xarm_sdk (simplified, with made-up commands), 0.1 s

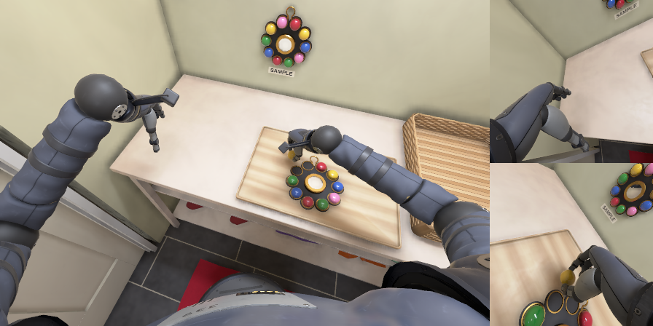R 543 -233 860, 0 -1 -100, 100 9 0, 17, tips 15 24 124, 15 68 125, 7 44 65, -9 41 57, -21 41 53. L 536 169 1047, 0 0 -100, -100 0 0, 96, tips 15 12 123, 21 -106 124, 4 -106 125, -13 -107 122, -28 -104 102. Camera 120 -9 1479, 55 -7 -83, -13 -99 0
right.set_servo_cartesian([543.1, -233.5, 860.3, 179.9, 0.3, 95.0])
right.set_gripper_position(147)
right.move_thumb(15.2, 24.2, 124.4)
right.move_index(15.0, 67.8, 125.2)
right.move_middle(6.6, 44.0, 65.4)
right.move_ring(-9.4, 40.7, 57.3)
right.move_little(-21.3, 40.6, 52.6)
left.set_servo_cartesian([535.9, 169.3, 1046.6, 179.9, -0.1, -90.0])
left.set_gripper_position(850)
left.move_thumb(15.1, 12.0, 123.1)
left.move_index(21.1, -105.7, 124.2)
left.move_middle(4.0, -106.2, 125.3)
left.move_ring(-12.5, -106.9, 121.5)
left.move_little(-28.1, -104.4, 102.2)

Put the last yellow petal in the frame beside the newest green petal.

right.set_servo_cartesian([508.6, -244.1, 857.1, 179.9, 0.3, 104.0])
right.set_gripper_position(18)
right.move_thumb(16.6, 36.4, 122.0)
right.move_index(16.5, 56.6, 122.3)
right.move_middle(6.6, 44.0, 63.5)
right.move_ring(-10.4, 41.7, 56.3)
right.move_little(-21.2, 41.2, 51.2)
left.set_servo_cartesian([536.0, 169.2, 1046.4, 180.0, 0.0, -89.9])
